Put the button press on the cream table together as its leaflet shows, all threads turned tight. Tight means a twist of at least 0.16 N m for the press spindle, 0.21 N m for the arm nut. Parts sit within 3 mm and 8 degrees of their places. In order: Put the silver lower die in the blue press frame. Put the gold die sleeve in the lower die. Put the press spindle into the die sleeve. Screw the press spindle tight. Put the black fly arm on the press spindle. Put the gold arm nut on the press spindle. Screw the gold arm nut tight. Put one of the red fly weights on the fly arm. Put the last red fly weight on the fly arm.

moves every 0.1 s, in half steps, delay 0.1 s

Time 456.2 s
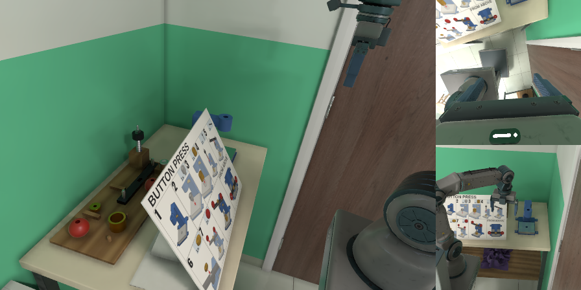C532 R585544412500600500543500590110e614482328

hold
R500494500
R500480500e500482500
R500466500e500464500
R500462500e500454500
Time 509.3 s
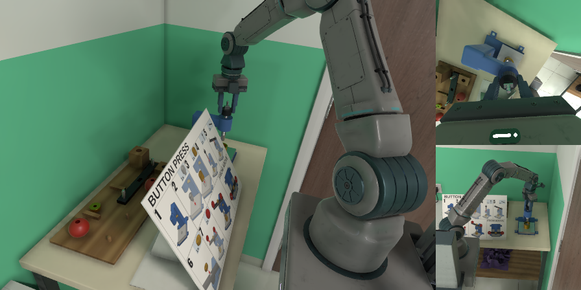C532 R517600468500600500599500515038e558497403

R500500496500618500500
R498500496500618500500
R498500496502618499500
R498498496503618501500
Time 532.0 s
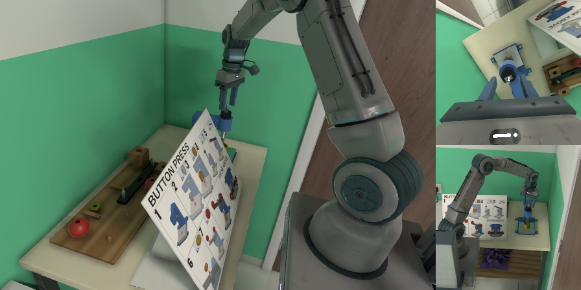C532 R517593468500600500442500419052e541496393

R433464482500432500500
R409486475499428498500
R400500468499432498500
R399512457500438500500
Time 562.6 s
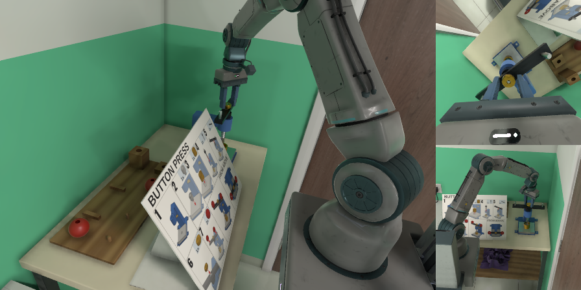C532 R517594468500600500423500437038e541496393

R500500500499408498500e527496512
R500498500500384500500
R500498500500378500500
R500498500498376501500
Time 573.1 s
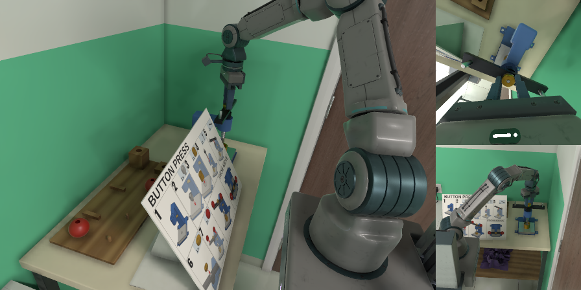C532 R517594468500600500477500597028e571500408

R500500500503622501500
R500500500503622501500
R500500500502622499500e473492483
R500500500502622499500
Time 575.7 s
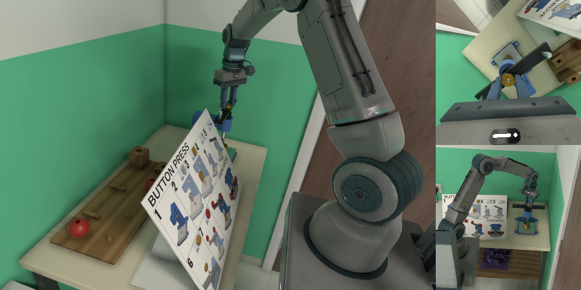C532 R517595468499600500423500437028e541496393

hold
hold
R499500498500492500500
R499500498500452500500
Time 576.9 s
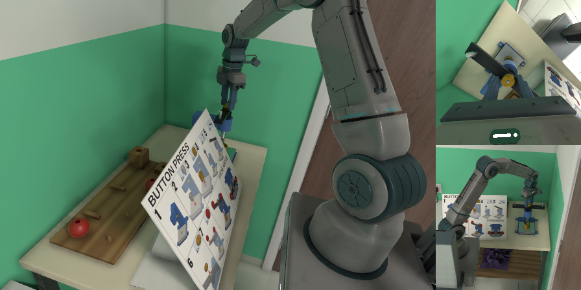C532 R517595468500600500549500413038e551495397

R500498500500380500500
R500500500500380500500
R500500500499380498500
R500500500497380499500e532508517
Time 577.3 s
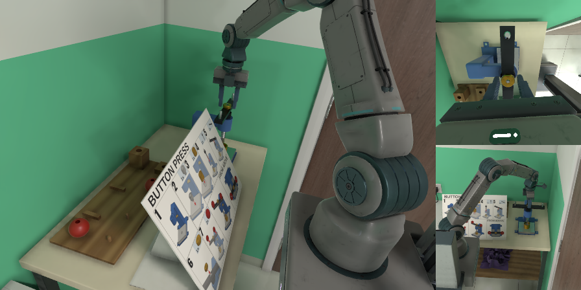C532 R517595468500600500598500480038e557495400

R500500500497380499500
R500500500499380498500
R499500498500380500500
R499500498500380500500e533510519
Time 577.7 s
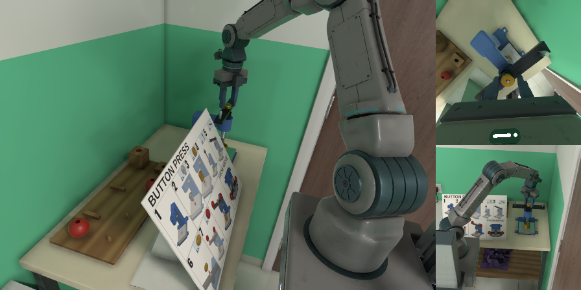C532 R517595468500600500579500561038e563496403

R503500501497380499500
R501500502499380498500
R500500500499380498500
R499500498499380498500e532514521
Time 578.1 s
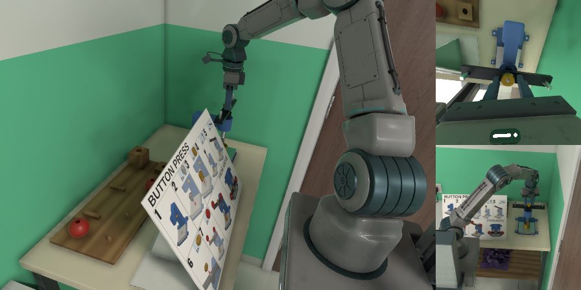C532 R517594468500600500495500600038e569499407

R500500500497388499500
R500500500498428501500
hold
R499500498500496500500
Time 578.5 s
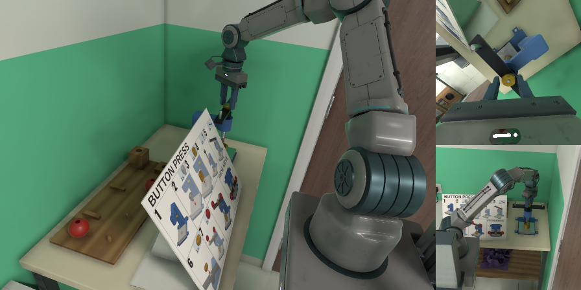C532 R517594468500600500437500577038e575501410

hold
hold
R500500500500500500462
hold
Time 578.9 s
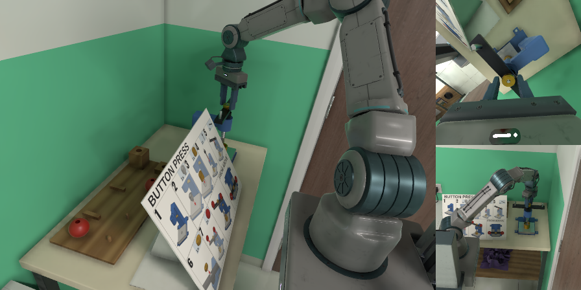C532 R517594468500600500436500577038e575501411

hold
hold
R500500500500508500500
R502500499500546500500
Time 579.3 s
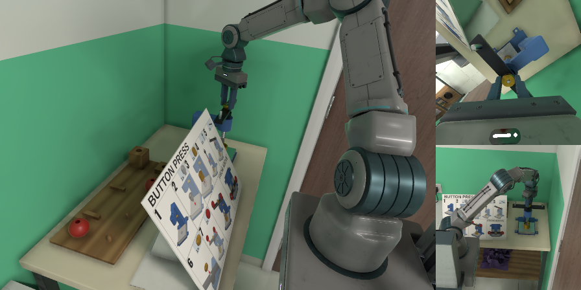C532 R517594468500600500436500577028e575501411

R502500499502586499500
R500500500503608501500
R500500500503614501500
R500500500503614501500e475490484
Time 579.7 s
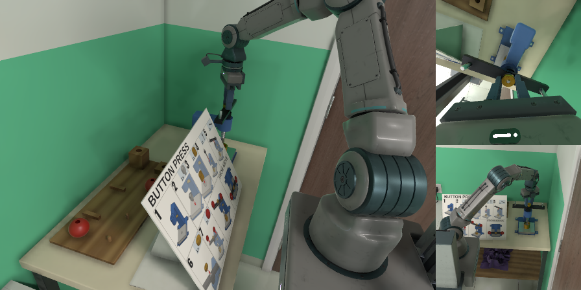C532 R517594468500600500481500598028e571499408

R500500500503614501500
R502500499503614501500
R502500499502614499500
R502500499502614499500
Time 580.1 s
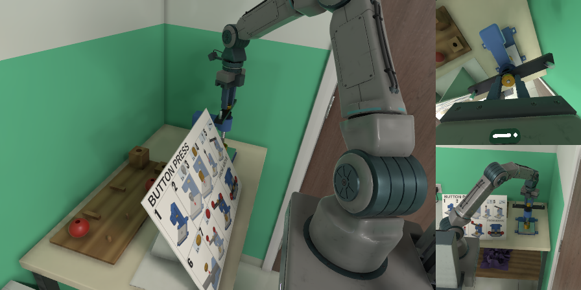C532 R517595468500600500566500575028e565497405

R502500499502614499500
R502500499502614499500
R502500499502614499500e477496487
R502500499502612499500
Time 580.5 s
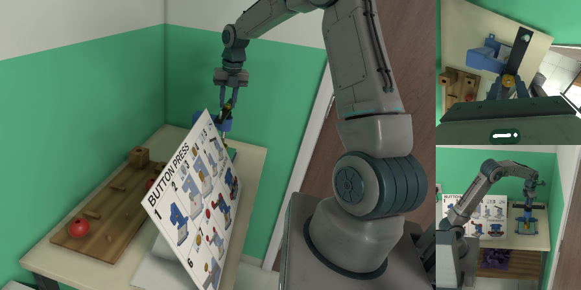C532 R517595468500600500600500503028e559496401

R502500499500612500500
R502500499502614499500
R502500499502614499500
R502500499502614499500
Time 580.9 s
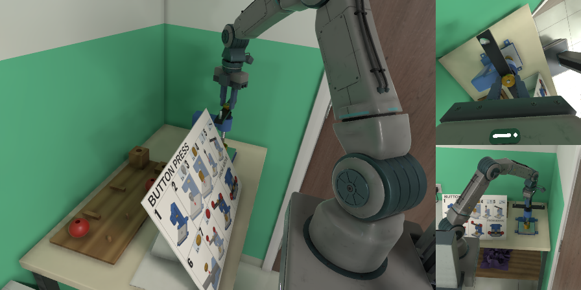C532 R517595468500600500571500430028e554495399

R502500499501610502500
R502500499503592501500
R502500499502574499500e487500493
R502500499500564500500
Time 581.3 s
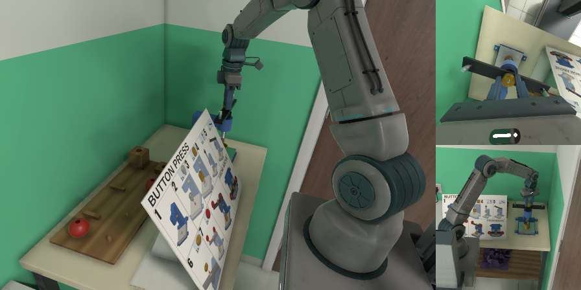C532 R517595468500600500509500400029e548495396

R502500499500560500500
R500500500500560500500
R497500499500556500500
R500500500500536500500
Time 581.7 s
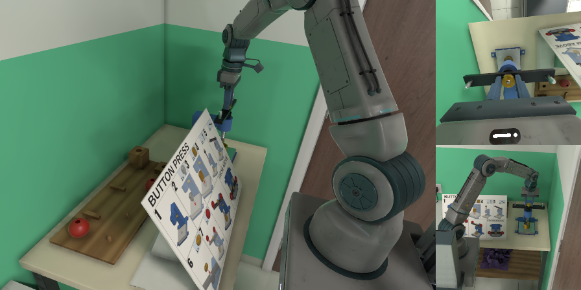C532 R517595468500600500467500406029e546495395

hold
hold
R500500500502518499500
R500500500502530499500
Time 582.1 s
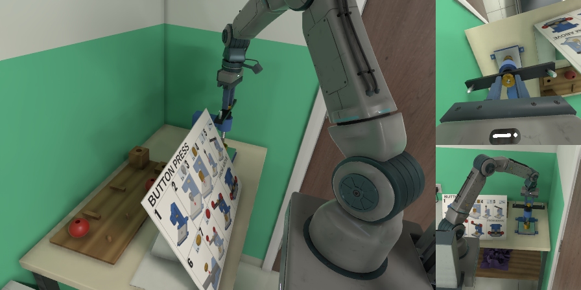C532 R517595468500600500457500410029e544496394

R500500500500526500500
hold
hold
R500500500500518500500
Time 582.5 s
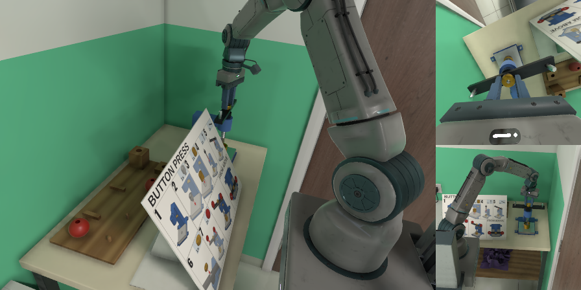C532 R517595468500600500446500416029e543496394

R500500500500530500500
R500500500502524499500
hold
R500500500500504500500
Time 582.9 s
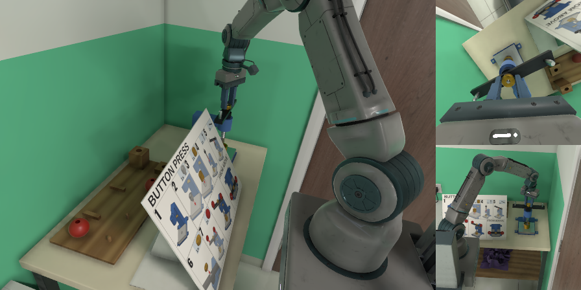C532 R517595468500600500435500424029e542496393

hold
hold
R500500500500516500500
R500500500500528500500
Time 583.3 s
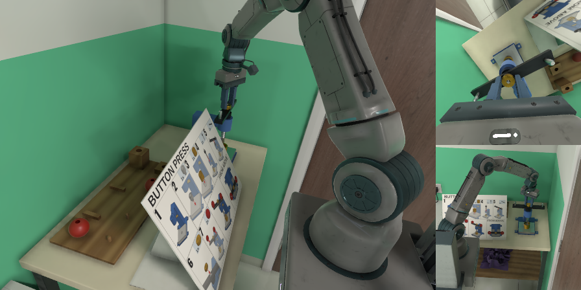C532 R517595468500600500433500425029e542496393

R500500500500524500500
hold
hold
R500500500502500499510
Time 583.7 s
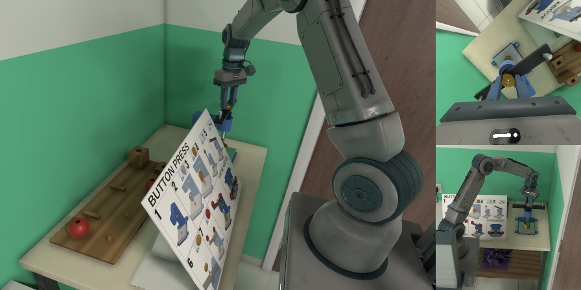C532 R517595468500600499424500435029e541496393

hold
hold
hold
R500500500500494500500
R500500500498470501500
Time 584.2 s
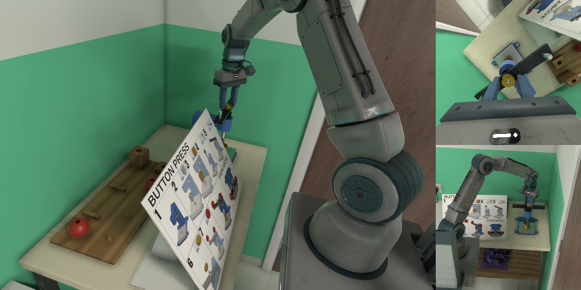C532 R517595468500600500424501435039e541496393

R500500500498444501500
R503500501500430500500
R500500500500432500500e523494508
R500500500500456500500
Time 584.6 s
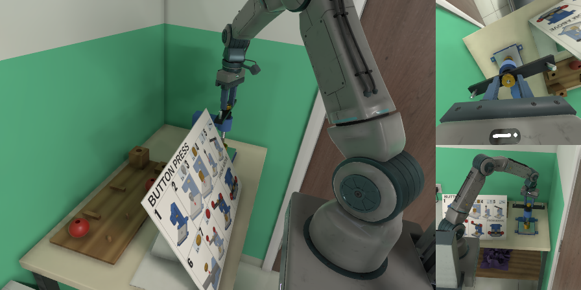C532 R517595468500600500444500417039e543496394

hold
hold
hold
R500500500500500500461
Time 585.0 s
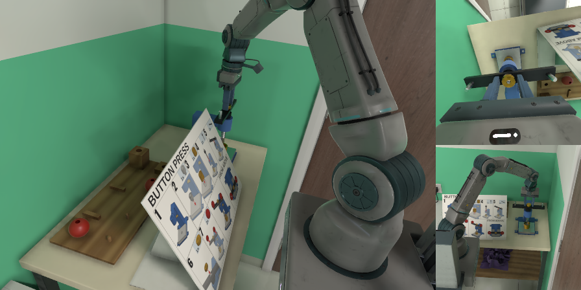C532 R517595468500600500467500406039e545495395

hold
hold
hold
R500500500500508500500
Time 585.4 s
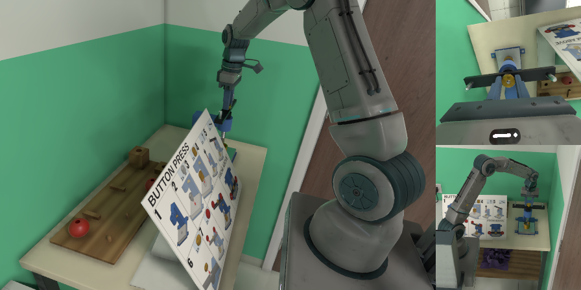C532 R517595468500600500467500406029e545495395

R500500500500524500500
R500500500500526500500
R500500500500516500500
hold
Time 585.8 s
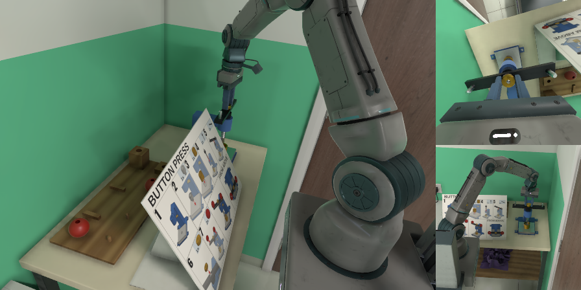C532 R517595468500600500457500410029e544495394

hold
R500500500500504500515
hold
hold
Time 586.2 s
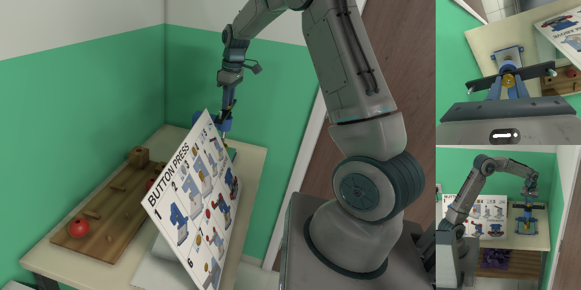C532 R517595468500600500455500411033e544496394

hold
hold
hold
R500480500500500500519
R498458496
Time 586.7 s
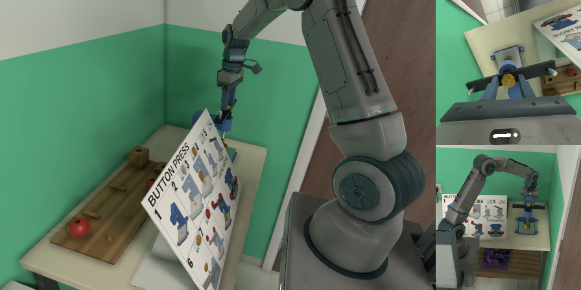C532 R517595468500600500454500411044e544496394

R487432484500496500500
R474422469500494500500
R455428451500490500500
R440446437500488500500
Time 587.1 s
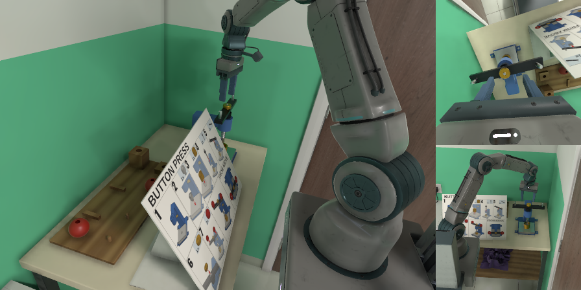C532 R515585466500600500455500410063e545491389

R430470426500488500500
R427488421500488500500
R426502419500488500500
R426512419500488500500e488492470
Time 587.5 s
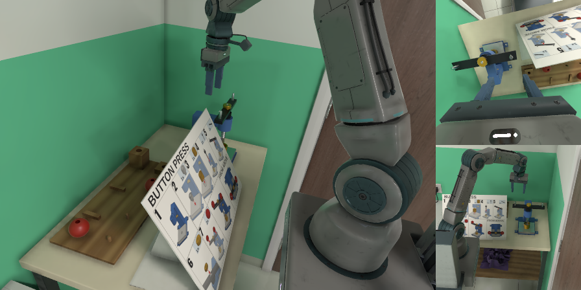C532 R501576450500600500464500407063e544487379

R428524423500488500500e486498478
R433538427500490500500
R438554431500490500500
R443568438500492500500
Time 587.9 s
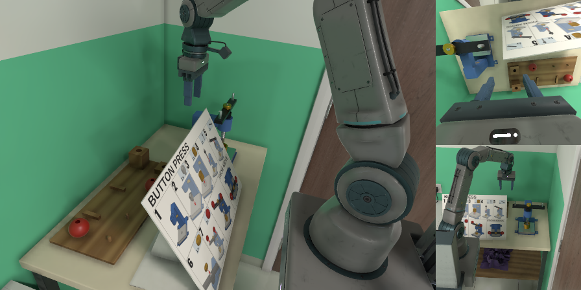C532 R488579436500600500471500404063e541486374

R449578444498492501500
R453584451498492501500
R457588455500494500500
R461592458500494500500
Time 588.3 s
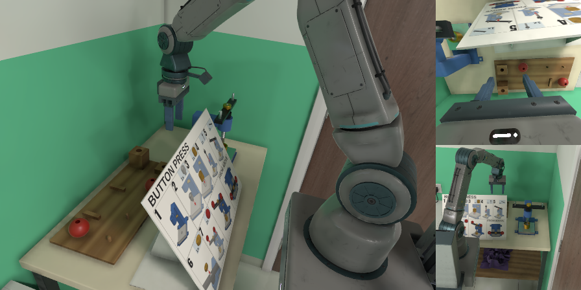C532 R476596422500600500477500403063e532490373

R465594460501494502500
R465594465501494502500
R468590467500494500500
R472582470500494500500e459542513
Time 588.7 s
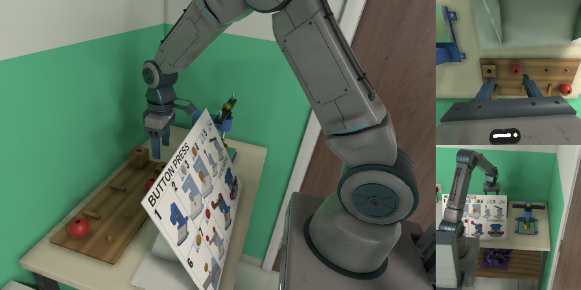C532 R468615414500600500481500402063e522498374

R480560479
R490538490
R494518494
hold
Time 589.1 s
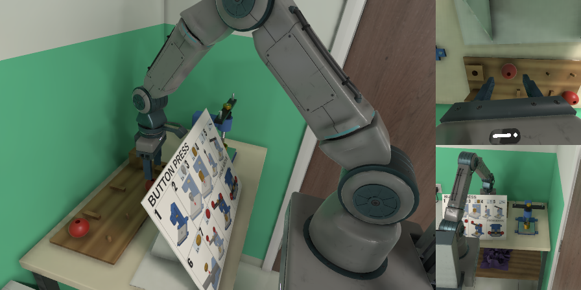C532 R464628409500600500484500401063e515505376

hold
hold
hold
R499518503
R497536504
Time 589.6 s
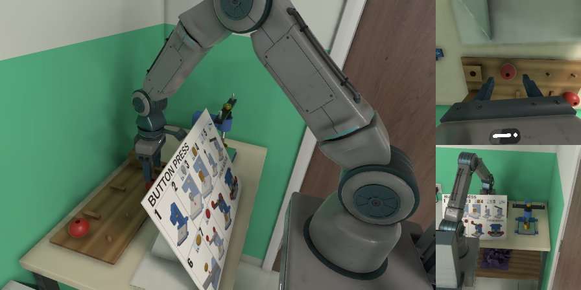C532 R464629409500600500483500401063e514505376

R497554504
R498558501
R500550500
R500536500
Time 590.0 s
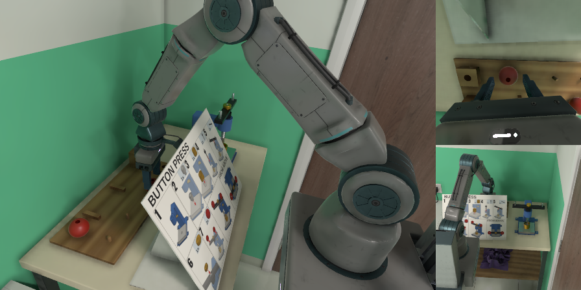C532 R463639409500600500483500401063e510511378

R500518500
hold
R500500500
hold
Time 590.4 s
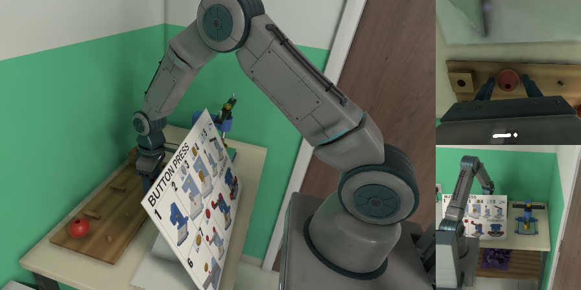C532 R464644409500600500483500401063e508515379

R500500500500500500460
R500500500500500500460
R500500500500500500460
R500500500500500500490
R500496500500498500490
R500480500500496500490
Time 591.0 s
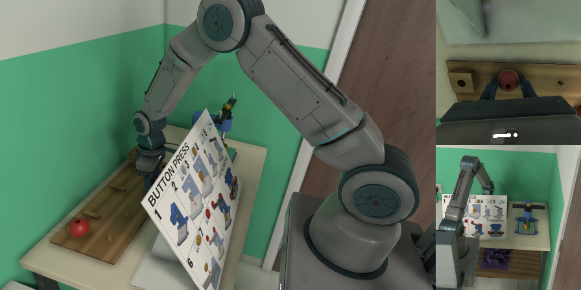C532 R464644409500600500483500401047e508515379

R500458500500488500500
R503436505500460500500
R506424511500430500500
R509420520499414498500e556458527
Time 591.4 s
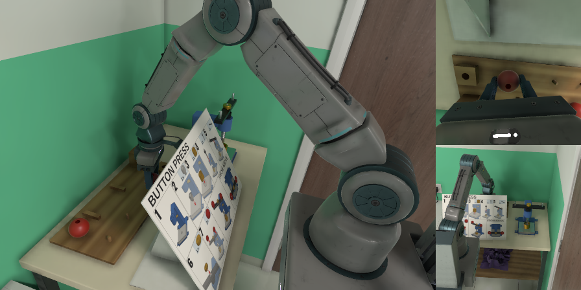C532 R463638409500600500490500400047e511510379

R511420528499410498500
R515422540499410498500
R520422546497410499500
R524420553498410501500
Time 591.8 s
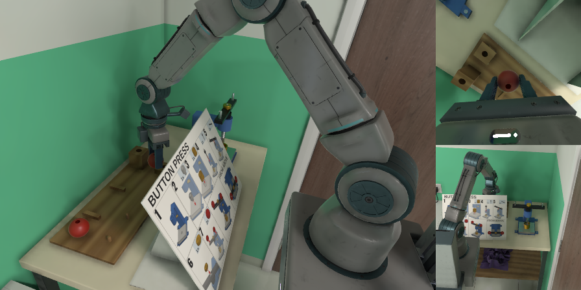C532 R466621415500600500556500417047e523502384

R529422562500408500500
R535430568499408498500e561488537
R540436574499410498500
R549442578499410498500
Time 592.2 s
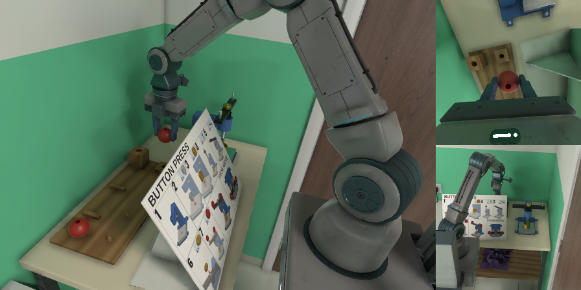C532 R471605427500600500595500468047e535498390

R555444580500408500500
R560450581499408498500
R563454586499410498500
R566460587499412498500e557512542
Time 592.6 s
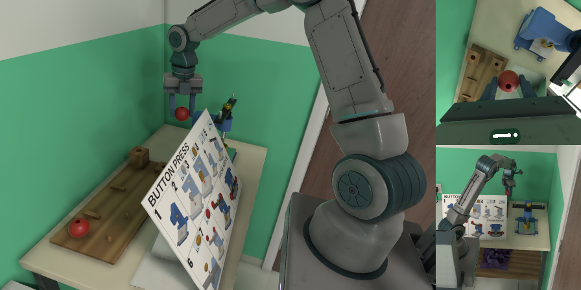C532 R480595442500600500597500524047e547497398

R569462585500412500500
R572464586500414500500
R572466586499414498500
R571470584499414498500
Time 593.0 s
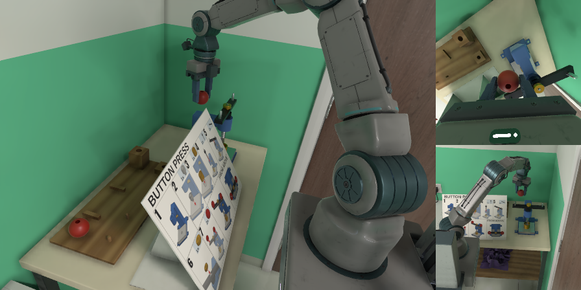C532 R496586462500600500558500581047e559500406

R573474583499416498500
R575478580499422498500e544534540
R569484572500430500500
R552490554500446500500
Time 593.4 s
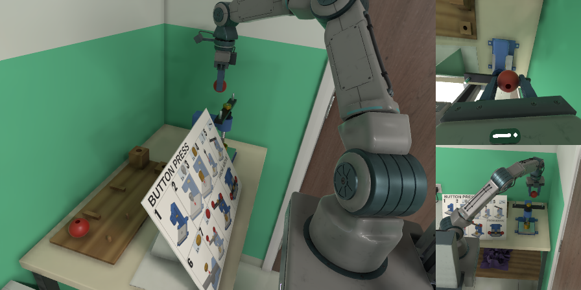C532 R511581479500600500503500600047e567506414

R533494532500464500500
R514494513500482500500
R505496504
hold
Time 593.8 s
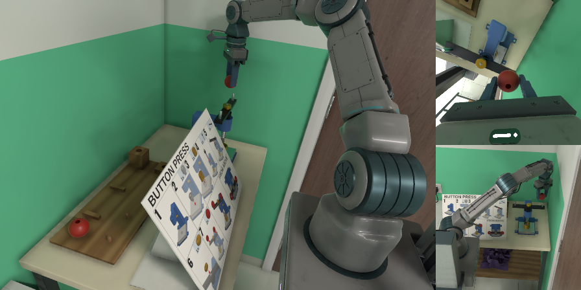C532 R519580488500600500475500597047e572510418

hold
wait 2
R510508501
R518518504
R521524505
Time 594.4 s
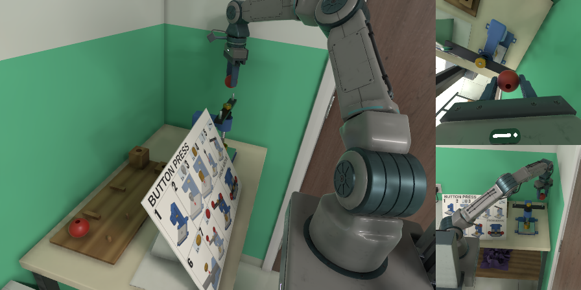C532 R519580488500600500475500597047e572510418

R513520502
R504516500
R502510499
R502508499
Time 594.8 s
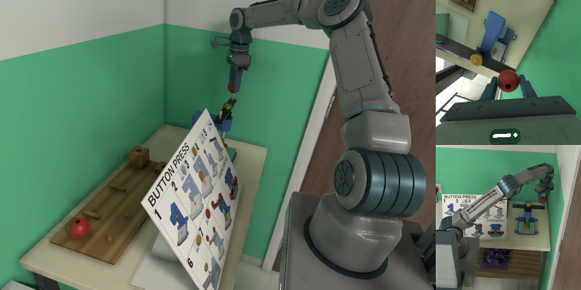C532 R522585489500600500475500597047e574511419

R502510499
R500514500
R500518500
R499518498
